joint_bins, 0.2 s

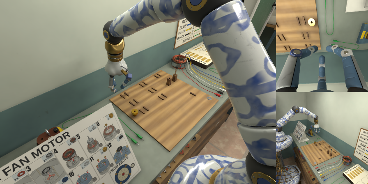R joints 27 42 18 81 -15 55 -50, 601 -150 186, 7 -2 -100, 72 70 3, 28, tips 0 -22 147, 19 11 147, -19 11 147. Torso joints 586. Base. Camera 204 247 632, 44 -62 -65, -81 -58 0

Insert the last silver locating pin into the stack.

145 129 124 125 134 128 121 50 128 128 128 128 128 128 128 128 128 128 128 128 128
